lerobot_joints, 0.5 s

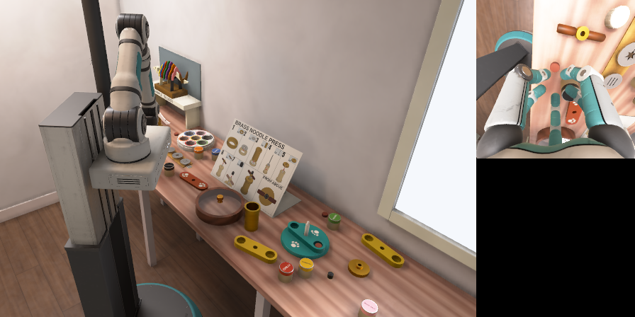R joints -93 41 120 0 18 96, 34 428 91, 0 0 -100, 100 -4 0, 37, tips 0 -27 147, 25 -8 147, 15 21 146, -16 21 146, -25 -8 147. Torso joints 860. Base. Camera 419 -1045 1004, 1 85 -52, 100 1 4
{"j1.pos": -93.5, "j2.pos": 41.4, "j3.pos": 120.5, "j4.pos": 0.0, "j5.pos": 17.8, "j6.pos": 95.8, "grip.pos": 24, "thumb_x.pos": 0.0, "thumb_y.pos": -27.1, "thumb_z.pos": 147.0, "index_x.pos": 25.2, "index_y.pos": -8.2, "index_z.pos": 147.2, "middle_x.pos": 15.5, "middle_y.pos": 21.4, "middle_z.pos": 146.3, "ring_x.pos": -16.0, "ring_y.pos": 21.4, "ring_z.pos": 146.1, "little_x.pos": -25.3, "little_y.pos": -8.3, "little_z.pos": 147.1, "t1.pos": 860.2, "forward.pos": 0.0, "left.pos": 0.0, "turn_left.pos": 0.0}

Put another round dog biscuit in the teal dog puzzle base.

{"j1.pos": -93.5, "j2.pos": 50.7, "j3.pos": 116.8, "j4.pos": 0.0, "j5.pos": 12.2, "j6.pos": 95.8, "grip.pos": 24, "thumb_x.pos": 0.0, "thumb_y.pos": -27.0, "thumb_z.pos": 147.0, "index_x.pos": 25.4, "index_y.pos": -8.2, "index_z.pos": 147.4, "middle_x.pos": 15.5, "middle_y.pos": 21.5, "middle_z.pos": 146.3, "ring_x.pos": -16.1, "ring_y.pos": 21.4, "ring_z.pos": 146.1, "little_x.pos": -25.5, "little_y.pos": -8.2, "little_z.pos": 147.4, "t1.pos": 860.2, "forward.pos": 0.0, "left.pos": 0.0, "turn_left.pos": 0.0}
